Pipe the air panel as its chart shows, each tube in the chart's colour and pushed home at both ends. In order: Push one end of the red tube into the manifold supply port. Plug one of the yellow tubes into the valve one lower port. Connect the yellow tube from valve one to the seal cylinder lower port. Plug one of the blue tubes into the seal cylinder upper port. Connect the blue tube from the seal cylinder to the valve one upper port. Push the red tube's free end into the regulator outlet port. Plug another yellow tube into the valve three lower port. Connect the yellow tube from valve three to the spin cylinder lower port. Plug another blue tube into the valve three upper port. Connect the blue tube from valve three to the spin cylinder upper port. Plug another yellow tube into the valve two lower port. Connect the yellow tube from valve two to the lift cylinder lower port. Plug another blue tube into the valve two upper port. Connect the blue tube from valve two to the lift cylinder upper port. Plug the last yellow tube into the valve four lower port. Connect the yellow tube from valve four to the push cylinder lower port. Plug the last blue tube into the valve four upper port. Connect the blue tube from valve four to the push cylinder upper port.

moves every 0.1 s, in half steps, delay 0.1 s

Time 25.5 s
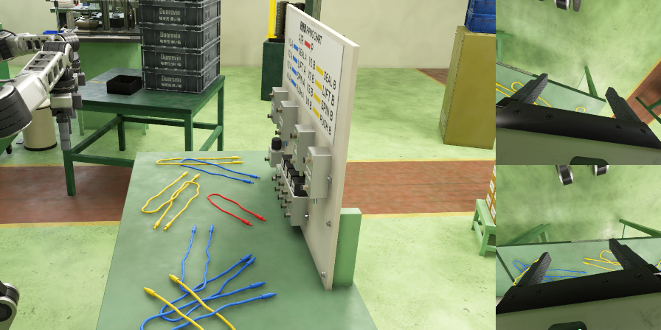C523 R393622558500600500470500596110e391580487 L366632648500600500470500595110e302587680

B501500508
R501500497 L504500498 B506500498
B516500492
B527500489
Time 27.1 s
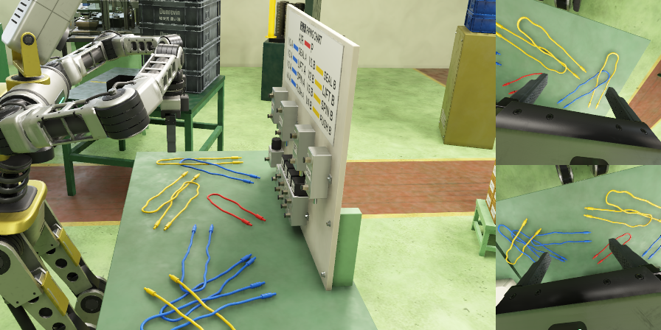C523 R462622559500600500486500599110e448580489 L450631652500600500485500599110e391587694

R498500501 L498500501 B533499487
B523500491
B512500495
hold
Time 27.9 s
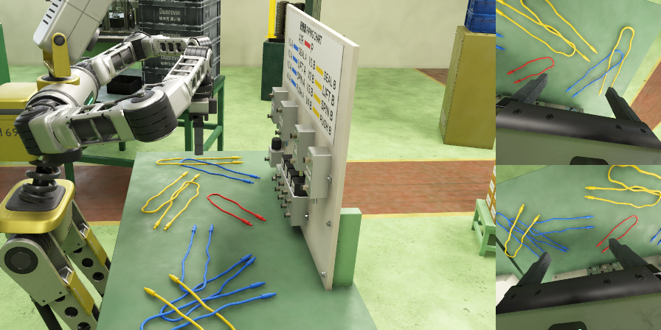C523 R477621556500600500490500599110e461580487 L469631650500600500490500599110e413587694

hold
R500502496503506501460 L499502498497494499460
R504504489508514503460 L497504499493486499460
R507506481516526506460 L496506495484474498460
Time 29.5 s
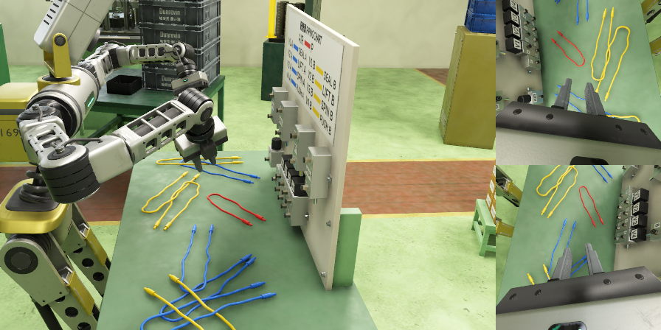C523 R483625532508582557586466538026e430596450 L467632649528582449410541517026e385598701

R507494447530554517500 L501482517463448510500
R506494445530554517500 L500482520463448510500
R503494444532554516500 L499480522463450510500
R502492442532552516500 L500478524461450511500e453518488
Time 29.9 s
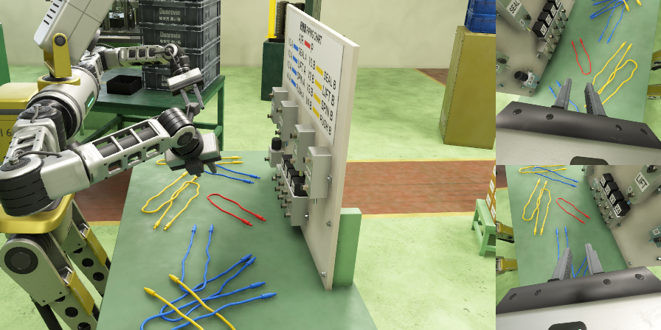C523 R485624520524569568596474492026e412599443 L467628653543569442410531470026e373601700

R501492440531552515500 L499478527460452509500
R499492444530546513500 L499480527464456508500
R497492451525540511500 L498482525468462508500
R499496463517528508500 L498486521478474505500
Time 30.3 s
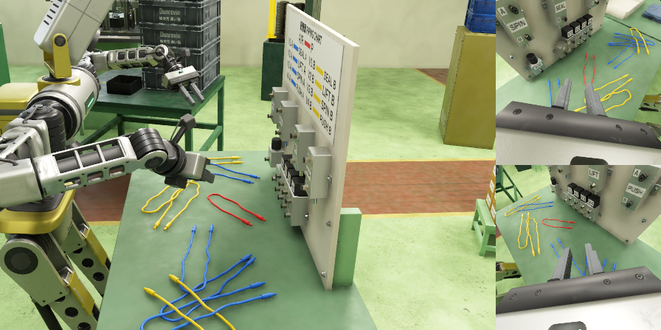C523 R484622507544556570587492452026e394599441 L467623659560556443426511433026e363604698

R499498478511516504500 L499492513486484504500
R500500489505508502500
hold
hold
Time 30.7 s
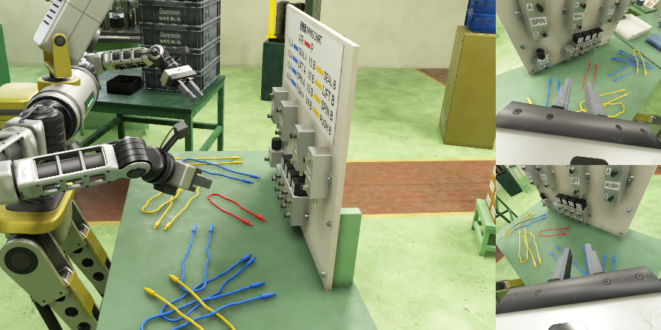C523 R484621502553552568579500439026e387599442 L467621662566552445436500423026e359604697

hold
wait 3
L516516482503502503500
L535536460506502508500
L552554441509504511500
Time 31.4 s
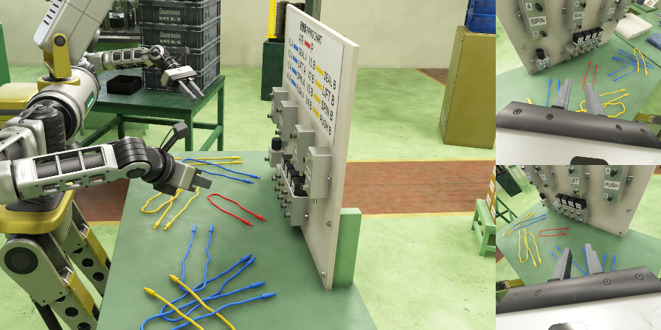C523 R484621502553552568579500439026e387599442 L468622660565553446436500423026e361604697

L561562431513506514500
L566568426514506516500
L568570423514504516500e627486500
Re500504500 L568570423516504515500e633486488
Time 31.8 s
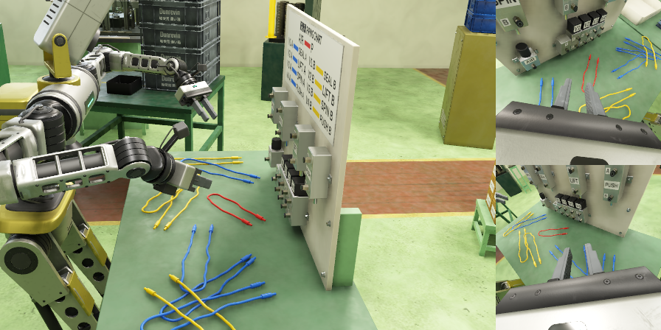C523 R484621502553552568579500439026e387599442 L480635646557564448433500426026e382600701

R500500500 L568568423516506515500e634490477
L569568425515506513500e632496462
L569570425516506515500e630500448
L569570425516506515500e627500432
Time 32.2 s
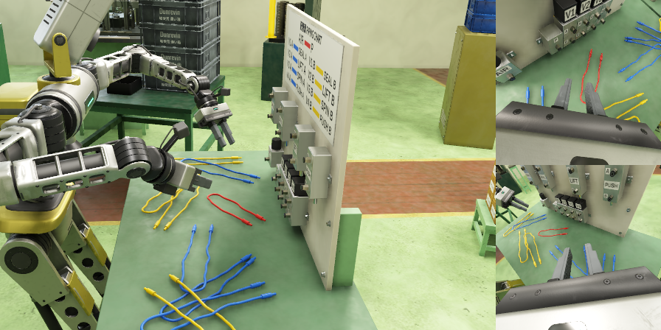C523 R484621502553552568579500438026e387600442 L495651628547575453429500429026e412598696

L569568425516504515500e617510423
L568570427515504513500e606518410
L562572433514504511500
L546568451510502507500
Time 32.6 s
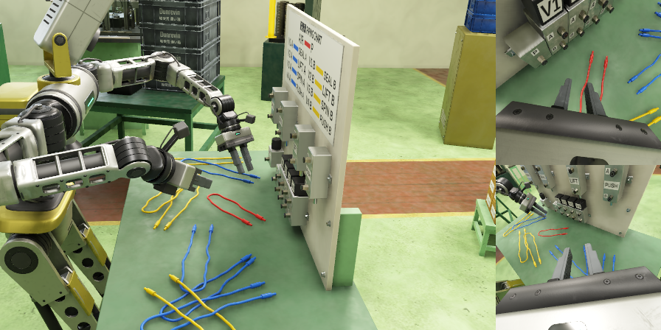C523 R484621502553552568579500439026e387600442 L510666611536585460426499432026e437600679

L529558472
L514532492
L504510500
L501500502
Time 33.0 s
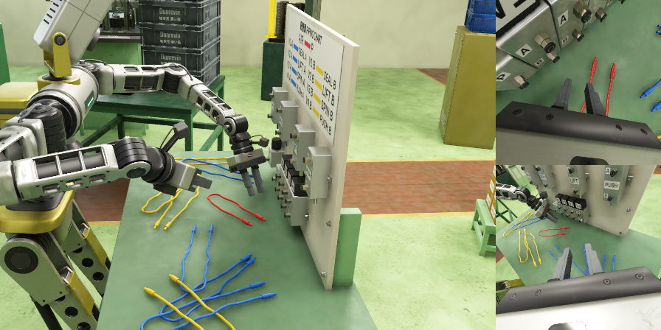C523 R484621502553552568579500439026e387600442 L517678604533587464426500433026e446606667

hold
hold
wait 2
L495512478500502500500
L490526458
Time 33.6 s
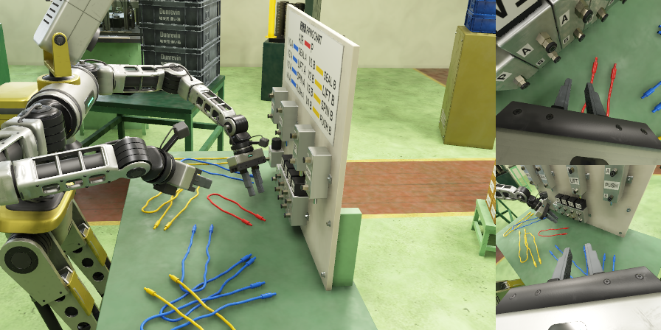C523 R484621502553552568579500439026e387600442 L517678604533587464426500433026e446606667

L489536450500502500500
L492540458
L497540473
L500534489
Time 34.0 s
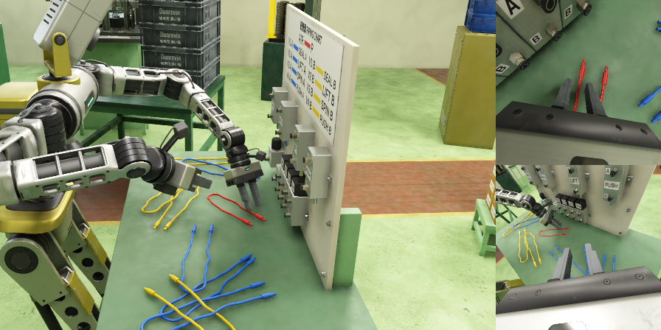C523 R484621502553552568579500439026e387600442 L514686594532587463425500434026e449610661

L501518497
hold
hold
L502500499500500500474
hold
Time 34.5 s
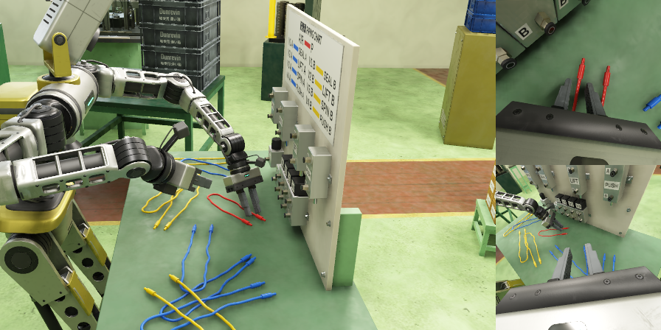C523 R484621502553552568579500439026e387600442 L514690593532587463425500434026e450612659

L500500500
hold
hold
L500500500
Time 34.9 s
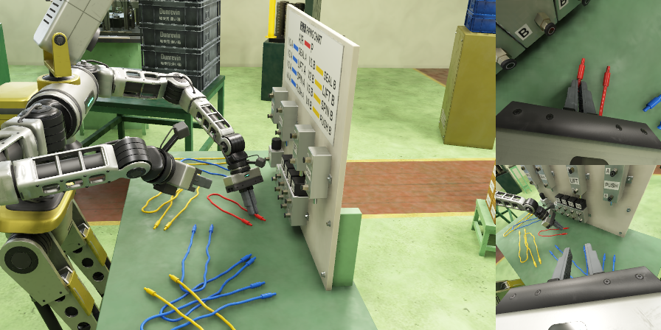C523 R484621502553552568579500439026e387600442 L514690593532587463425500434004e450612659

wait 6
L495472504
L491446513499494503500
L485436531494472505500
L480440544489452509500
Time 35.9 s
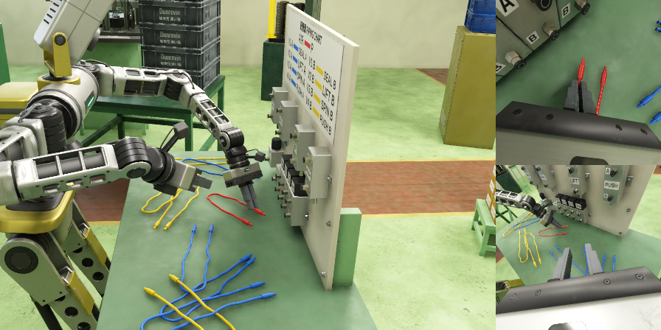C523 R484621502553552568579500439026e387600442 L514684594533587464426500433004e449609662

L477452552487440510500e469460549
L477462552484436509500e468470545
L477468552484434507500e467480543
L482472552483434506500
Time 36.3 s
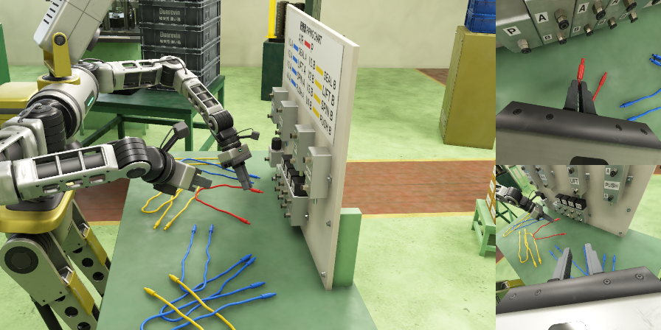C523 R484621502553552568579500439026e387600442 L509673605541586471460488409004e442601673

L494480551483438501500
L509494549485446500500
L526512534489466500500
L536526517496486500500
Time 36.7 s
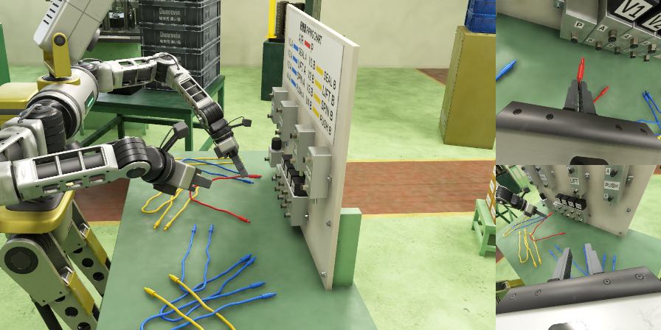C523 R484621502553552568579500439026e387600442 L508669616550584481504476403004e436601680

L526520504500496500500
hold
hold
hold
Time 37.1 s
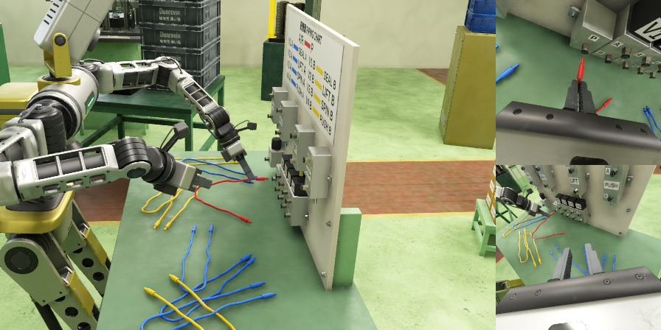C523 R484621502553552568579500439026e387600442 L513672618551584483510474404004e438603678

hold
hold
hold
hold
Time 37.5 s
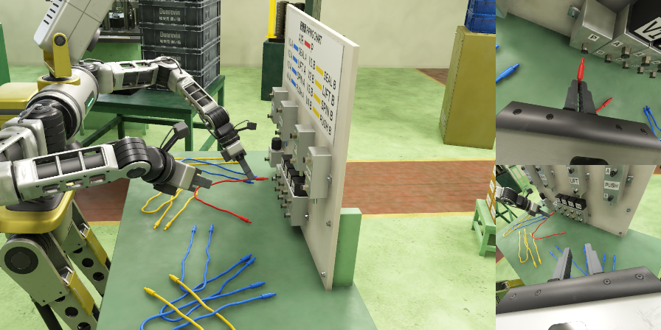C523 R484621502553552568579500439026e387600442 L513672618551584483510474404004e438603678

L510500502498502501500
L517500503498504501500
L516500502
L513500501e507496492
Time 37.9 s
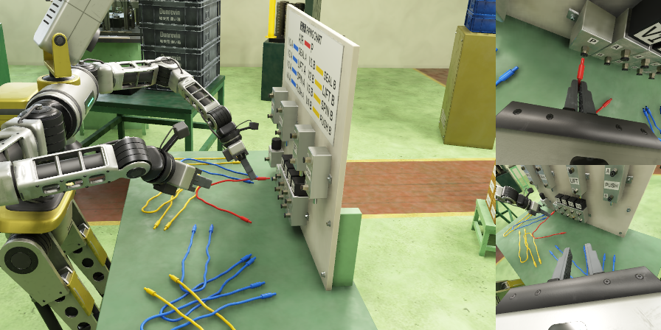C523 R484621502553552568579500439026e387600442 L515672619551584482509474404004e438603677

L514500502e507492492
L515498504
L512498503
L510498502501500497500
